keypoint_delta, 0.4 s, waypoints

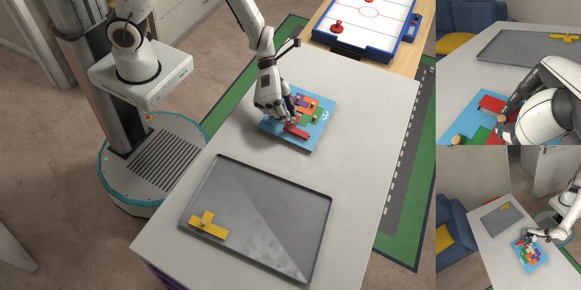R 259 795 685, 57 79 -24, -38 0 -92, 3, tips 21 47 177, 23 79 178, 9 64 89, -14 61 80, -31 59 72. Base. Camera 856, 0 82 58, 100 0 0

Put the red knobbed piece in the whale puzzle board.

R495504491508496510512498518t501508498i501494498m500499500r500500499l501500501 B500500500
